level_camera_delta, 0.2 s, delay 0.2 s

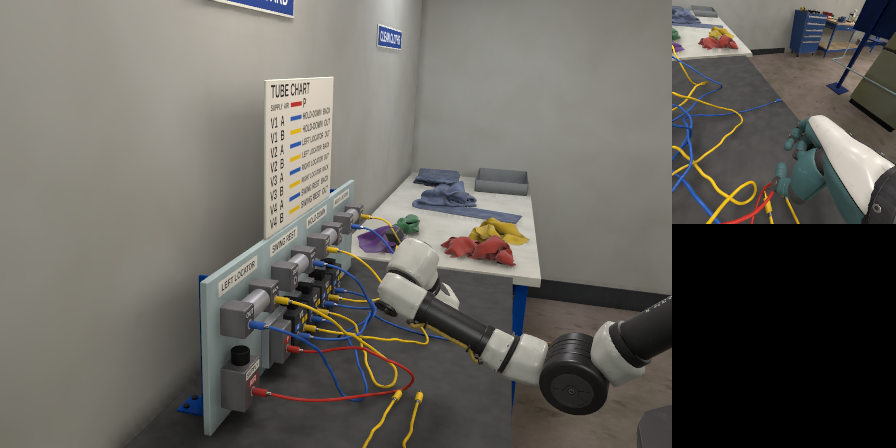R 193 503 1110, -22 89 40, 91 3 42, 10, tips 17 29 107, 18 65 108, 7 44 74, -10 40 66, -22 39 59. Base. Camera 1510, 1 26 96, 100 -3 0

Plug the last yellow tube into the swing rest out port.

R505591446499511495501t500500500i499500500m500500499r500500500l500500500 B500500500
